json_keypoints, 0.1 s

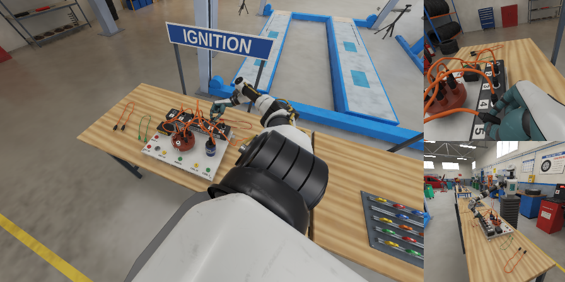R 381 -528 136, 0 71 -71, 100 0 0, 3, tips 16 34 124, 16 59 125, 7 45 62, -10 43 56, -22 42 51. Base. Head -52 55. Camera 34 -64 736, 35 -45 -82, -79 -61 0
{"arm": {"points": [381.4, -612.8, 220.9, 370.0, -527.9, 136.1, 393.0, -527.9, 136.1], "thumb": [16.1, 34.3, 124.2], "index": [15.9, 59.5, 125.4], "middle": [6.8, 45.1, 62.4], "ring": [-10.1, 43.4, 55.8], "little": [-21.9, 42.0, 50.7]}, "base": [0.0, 0.0, 0.000], "head": [-0.913, 0.961]}

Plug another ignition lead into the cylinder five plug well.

{"arm": {"points": [381.6, -612.7, 221.2, 371.7, -528.0, 136.2, 391.7, -528.0, 136.3], "thumb": [19.7, 61.7, 112.9], "index": [20.9, 32.8, 112.7], "middle": [6.7, 45.2, 62.4], "ring": [-10.2, 43.6, 55.6], "little": [-21.5, 42.0, 50.7]}, "base": [-0.1, 0.1, 0.000]}
